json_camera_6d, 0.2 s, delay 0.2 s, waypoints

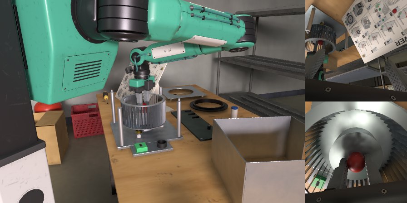R -39 17 1002, 3 95 31, 62 -26 74, 31. L -249 -331 1238, 59 81 2, 55 -42 72, 110. Base. Camera 439, -3 -95 -30
{"right": {"position": [-0.039, 0.017, 1.002], "rotation": [-0.784, -0.165, 0.599, 0.620, -0.259, 0.740], "gripper": 0.031}, "left": {"position": [-0.249, -0.331, 1.238], "rotation": [-0.593, 0.411, 0.692, 0.551, -0.419, 0.722], "gripper": 0.110}, "base": [0.000, 0.000, 0.000]}

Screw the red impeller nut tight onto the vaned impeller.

{"right": {"position": [-0.039, 0.017, 1.001], "rotation": [-0.401, -0.271, 0.875, 0.915, -0.155, 0.372], "gripper": 0.023}, "left": {"position": [-0.249, -0.332, 1.237], "rotation": [-0.593, 0.411, 0.692, 0.551, -0.419, 0.721], "gripper": 0.110}, "base": [0.000, 0.000, 0.000]}
